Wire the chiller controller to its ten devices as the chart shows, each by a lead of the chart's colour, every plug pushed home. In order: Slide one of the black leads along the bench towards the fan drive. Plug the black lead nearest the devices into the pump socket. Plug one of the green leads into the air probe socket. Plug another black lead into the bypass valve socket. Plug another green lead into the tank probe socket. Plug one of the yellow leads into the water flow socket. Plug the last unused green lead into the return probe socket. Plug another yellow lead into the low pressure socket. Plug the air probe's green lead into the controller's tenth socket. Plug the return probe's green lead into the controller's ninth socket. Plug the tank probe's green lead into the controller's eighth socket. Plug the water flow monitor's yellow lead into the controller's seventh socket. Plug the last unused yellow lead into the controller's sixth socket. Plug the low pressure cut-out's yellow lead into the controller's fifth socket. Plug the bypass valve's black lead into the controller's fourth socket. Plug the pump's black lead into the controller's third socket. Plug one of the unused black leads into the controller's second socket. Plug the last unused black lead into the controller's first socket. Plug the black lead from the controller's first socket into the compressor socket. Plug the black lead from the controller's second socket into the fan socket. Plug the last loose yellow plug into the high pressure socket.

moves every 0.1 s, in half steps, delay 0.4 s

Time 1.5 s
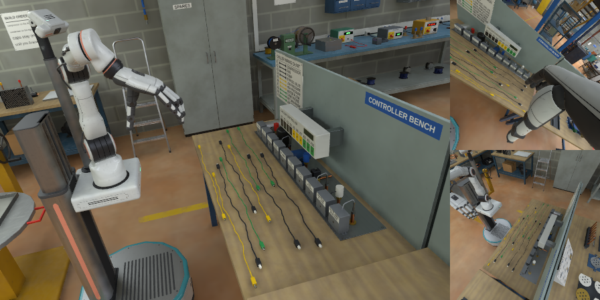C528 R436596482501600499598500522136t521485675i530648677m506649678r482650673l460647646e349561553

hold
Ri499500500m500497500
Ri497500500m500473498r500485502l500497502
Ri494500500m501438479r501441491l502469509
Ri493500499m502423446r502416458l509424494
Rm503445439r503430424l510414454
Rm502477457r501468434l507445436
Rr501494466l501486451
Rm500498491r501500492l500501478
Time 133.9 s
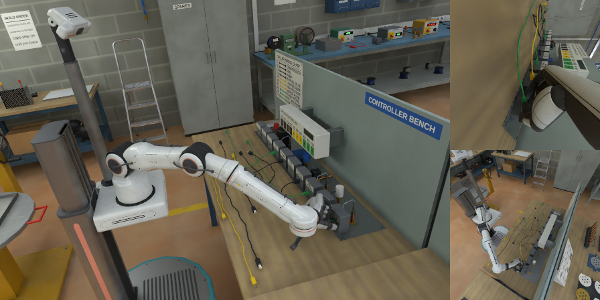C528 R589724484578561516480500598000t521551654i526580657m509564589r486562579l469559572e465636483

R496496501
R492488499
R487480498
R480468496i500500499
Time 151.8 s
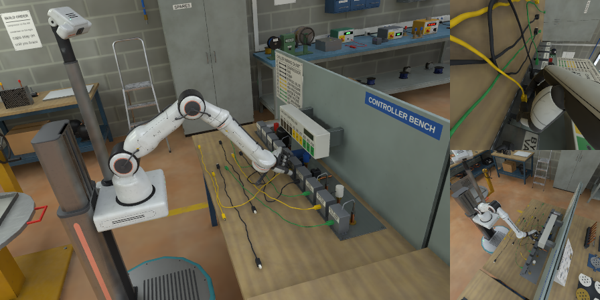C528 R568724586577561517478500598005t526548654i526584656m509565589r486562579l469560572e460603533

R467498492500500503500t499501501m500499508r500496508l501496505
R468500494500500503500m500499508r500498506l501496506
R475498495500502503500m500499505r500498509l501498508
R485500498i500501500m500500503r500499507l501499506
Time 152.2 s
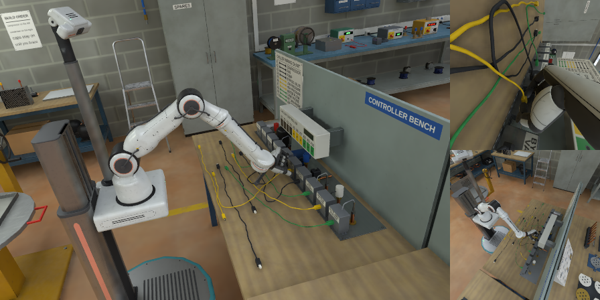C528 R564724585577562517478500598007t525547654i525585656m509564590r486561580l469560572e459601533

Rm500500503r500499506l501500505
R499498498m500500503
Rt499503500i500498500m500499506r500500502l500500502
Rt499505500i500496500
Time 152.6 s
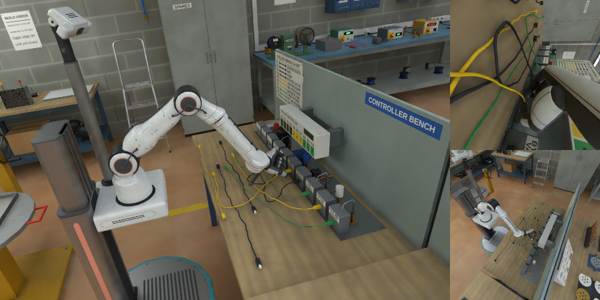C528 R559724584576563516479500598005t525547655i525586656m509562598r486558590l470556581e457598532

Ri500496500
Rt500503500i500495500
Rt501503500i501495500
Ri501495500
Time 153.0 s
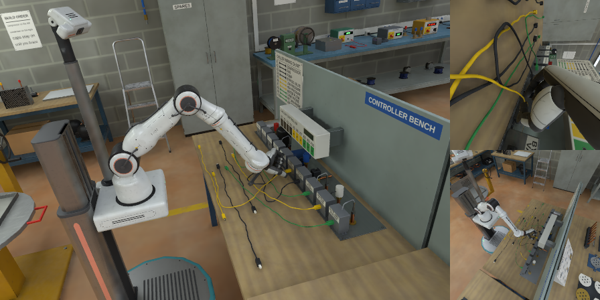C528 R559724584576563516479500598002t524550655i525585656m509561604r486557594l470555584e457598532

Rt500503500i500495500
Rt500504500i500495500
Ri501495500
R503498500t500499500i500498500
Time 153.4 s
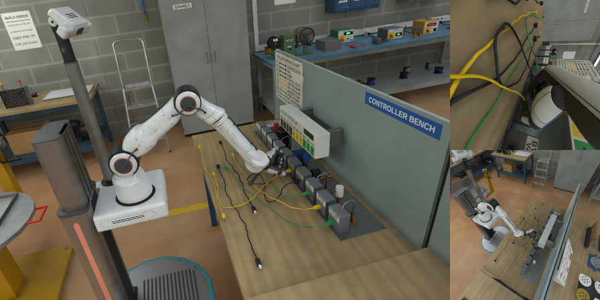C528 R559724584576563516479500598000t524554655i526579657m509561605r486557594l470555585e457598532

R507498502t501508496i502492496m500500499r500500498l501500499
R511498501t502516492i503485491m500500496r500500496l501501496
R514498501500500500500t503523488i504480487m500500495r500500496
R515498502t502522488m500500495r500500496l501501496
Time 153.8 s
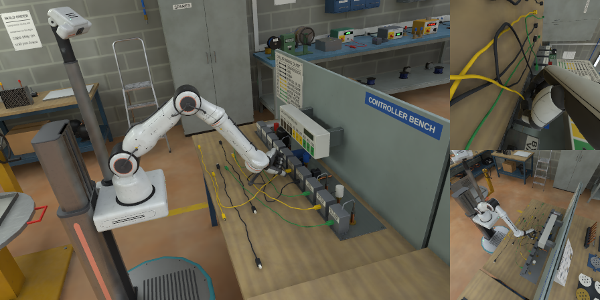C528 R559724584576563516479500598000t525555656i526577658m509561605r486557594l470555585e457598532

R520500504m500500495r500500496l501501496
R525498505m500500496r500500496
R528498505m500500496r500501496l500501497
Rm500500496r500501496l500501497
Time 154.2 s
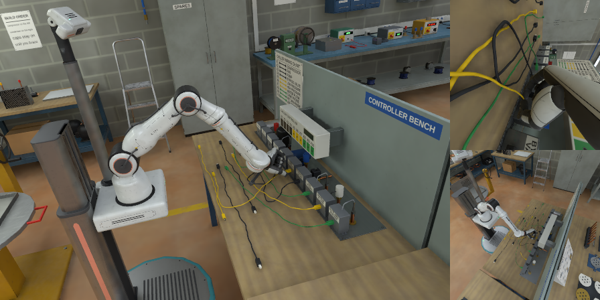C528 R559724584575564516479500598000t524555655i527577657m509561600r486557589l470556580e457599532

hold
Rm500500496r499501496l500501497
hold
R524500503m500501497r499501497l500501498
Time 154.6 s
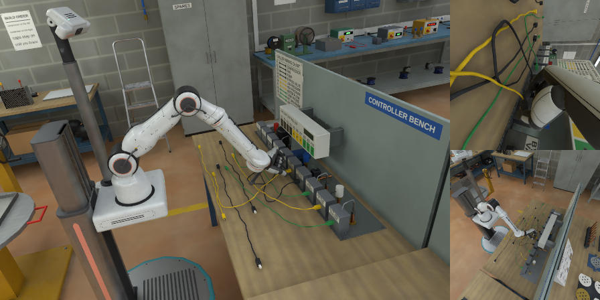C528 R560724584575564516479500598000t526554654i527576657m509562594r486558584l470558576e458599533

R513498499
R502498499m500502499r500501499
R500500497t501516492i503486491m500500503r500500502l501499502
R502500499t499504497i500498497m500499508r500499509l501497508
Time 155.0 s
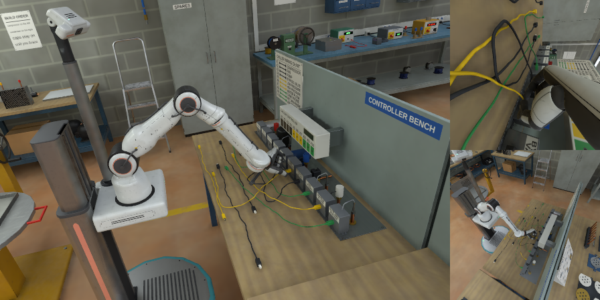C528 R560724584575564516479500598000t526554654i527576657m509562590r486559581l469559573e458599533

Rt498495500i498506499m499501511r500498508l501498506
Rt498493500i495508499m499501510l501498509
Rt499492501i497509500m500500508r500500503l500499506
Rt500496501i499503501m500500503r500500503l500499504
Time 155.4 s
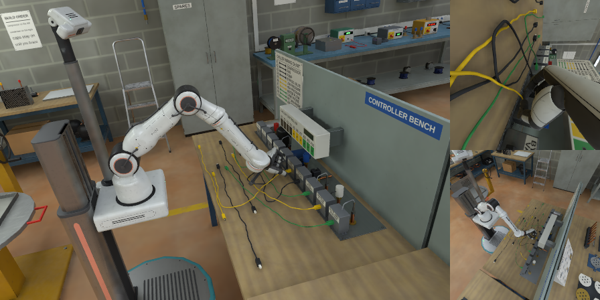C528 R560724584576564516479500598000t526556654i531576657m509562593r486558583l470558575e457598532

Rt500499500m500499502r500500503
R499496498m500499501r500500503
R493488498r500500503
R489480496m500500501
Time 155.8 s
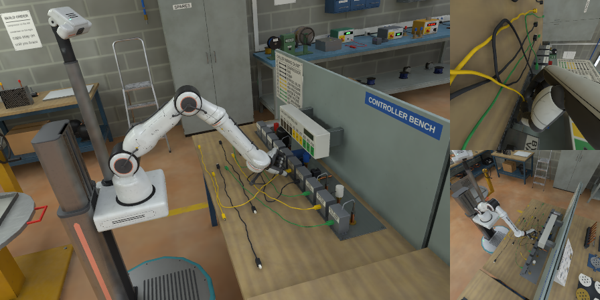C528 R560724584575564516479500598004t524549654i525585656m509563604r486557590l469556584e457598532

R483470496
R476464494501504502500
R472458495505512503500
R468456496510520505500
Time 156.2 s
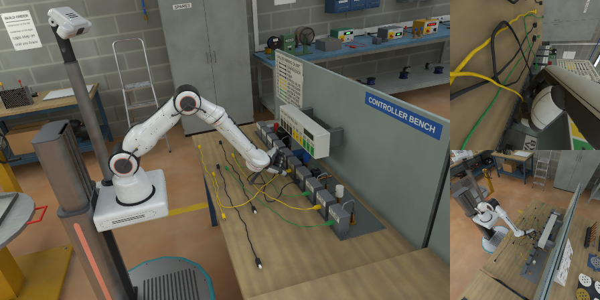C528 R559722584576563516479500598003t524549654i525585657m509562605r486557594l469555584e456597532

R463452498512526505500
R459448501512530505500
R458452518514532507500
R459458538514530507500
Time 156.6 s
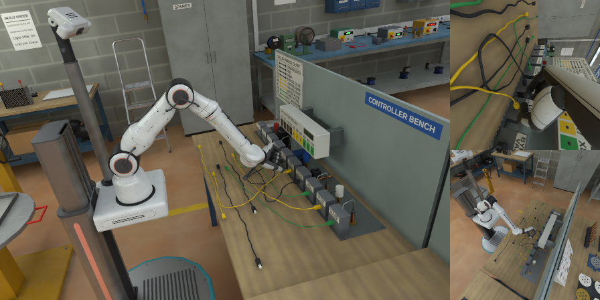C528 R553714583575565512488496599003t524549654i525585657m509562605r486557594l470555584e449588532

R465468563515530508500
R469476580518528508500
R473482590518526508500
R472484596518526508500
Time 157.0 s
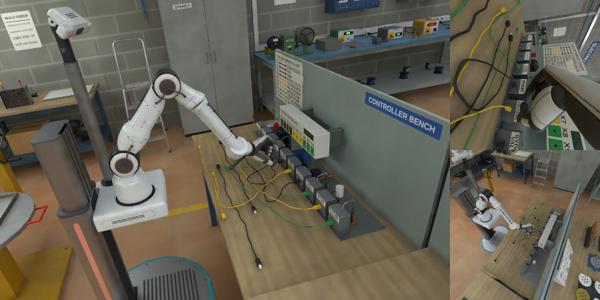C528 R546705585574567504508486599003t524549654i525585657m509562605r486557594l470555584e440580534

R474484597519526510500
R474484597520524511500
R478482593522524513500
R478484588522524516500
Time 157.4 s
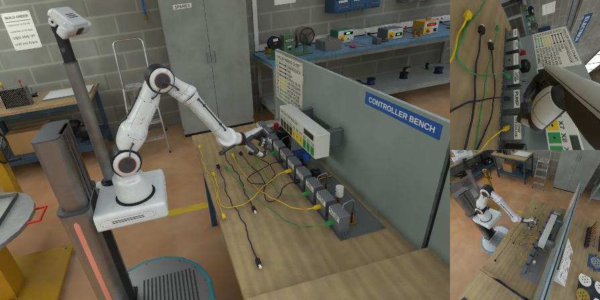C528 R539700605568573497533473591003t524549654i525585657m509562605r486557594l470555584e431577545

R479484585523522514500
R480482581523520514500
R481484578523520517500
R482484574524520519500
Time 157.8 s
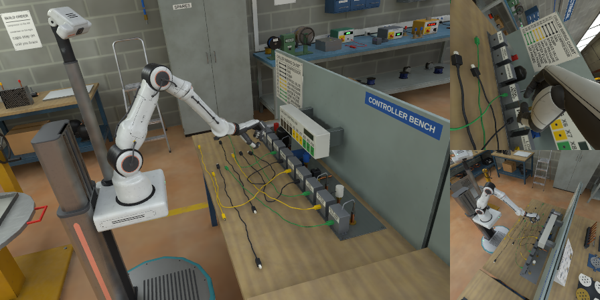C528 R533698626559581497553464577003t524549654i525585657m509562605r486557594l470555584e427578555

R483486568526518517500
R483486565524518519500
R485490561524518519500
R486496557523518520500
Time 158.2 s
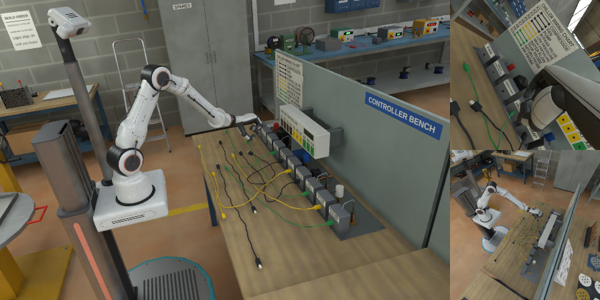C528 R529695644547588504569460561003t524549654i525585657m509562605r486557594l470555584e425581562

R488506550523516523500
R488510547523516523500
R489520539523518523500
R489526536521518524500
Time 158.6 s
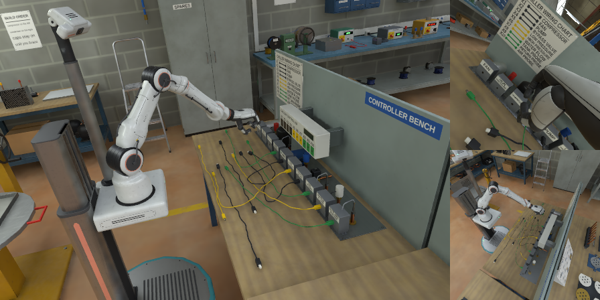C528 R525695659535593514582463543003t524549654i525585657m509562605r486557594l470555584e424584567

R491534529520518525500
R493540525518518524500
R493548519518518524500
R495550515518518524500
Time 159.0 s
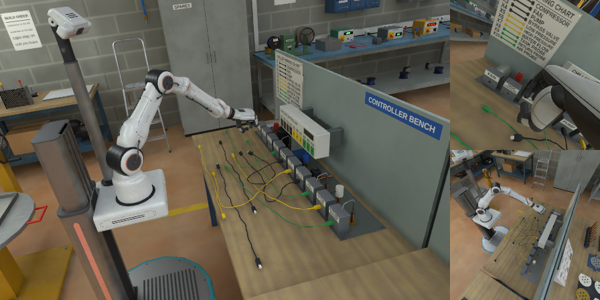C528 R522699669520594526593473526003t524549654i525585657m509562605r486557594l470555584e426589572

R495546512516516521500
R495538510513512518500
R497524505508508512500
R498514501504506507500
